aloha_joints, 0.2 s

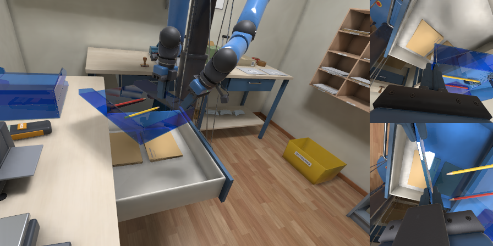R joints 23 -15 126 -1 -108 -55, 322 -325 295, 4 -4 -100, 51 -86 6, 10. L joints -44 45 40 28 -90 -108, 429 -261 304, -37 -29 -88, 51 -86 6, 5. Torso joints 836. Camera 1024 -554 629, -76 39 -52, 36 92 16
[-0.763, 0.789, 0.694, 0.484, -1.563, -1.878, 0.06, 0.405, -0.256, 2.205, -0.024, -1.892, -0.953, 0.11, 0.836]

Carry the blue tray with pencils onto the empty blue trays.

[-0.770, 0.780, 0.686, 0.629, -1.541, -1.827, 0.00, 0.523, -0.258, 2.228, -0.042, -1.911, -1.148, 0.00, 0.836]
